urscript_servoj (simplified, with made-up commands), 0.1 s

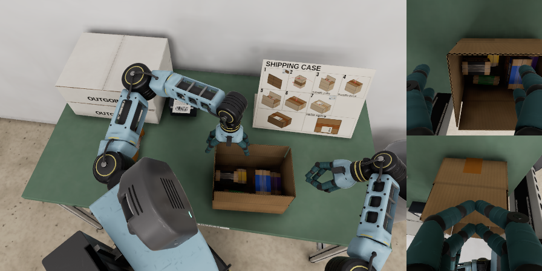R joints 87 34 -78 58 -57 102 -15, 530 -158 199, -35 54 -76, -73 -66 -14, 0, tips 18 -5 131, 19 8 131, -19 8 131, -19 -5 131. L joints 107 39 -87 113 -73 97 27, 402 106 227, 0 0 -100, 67 -74 0, 112, tips 19 66 131, 19 -66 131, -19 -66 131, -19 66 131. Torso joints 610. Base. Camera 53 -178 1062, 33 38 -86, 73 -68 -2
right: servoj([1.5226, 0.5999, -1.3537, 1.0049, -0.9985, 1.7888, -0.2648])
right: rq_move(255)
right: set_thumb([0.018, -0.005, 0.131])
right: set_index([0.019, 0.008, 0.131])
right: set_middle([-0.019, 0.008, 0.131])
right: set_ring([-0.019, -0.005, 0.131])
left: servoj([1.8588, 0.6872, -1.5256, 1.9664, -1.2773, 1.6913, 0.4663])
left: rq_move(0)
left: set_thumb([0.019, 0.066, 0.131])
left: set_index([0.019, -0.066, 0.131])
left: set_middle([-0.019, -0.066, 0.131])
left: set_ring([-0.019, 0.066, 0.131])
set_torso([0.610])
set_base([0.000, 0.000, 0.0000])

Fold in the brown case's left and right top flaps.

right: servoj([1.5233, 0.6083, -1.3522, 1.0208, -0.9969, 1.7858, -0.2579])
right: set_thumb([0.018, -0.002, 0.130])
right: set_index([0.019, 0.003, 0.129])
right: set_middle([-0.019, 0.004, 0.129])
right: set_ring([-0.019, -0.001, 0.129])
left: servoj([1.8616, 0.6909, -1.5231, 1.9756, -1.2749, 1.6914, 0.4722])
left: rq_move(1)
left: set_middle([-0.019, -0.066, 0.132])
left: set_ring([-0.019, 0.066, 0.132])
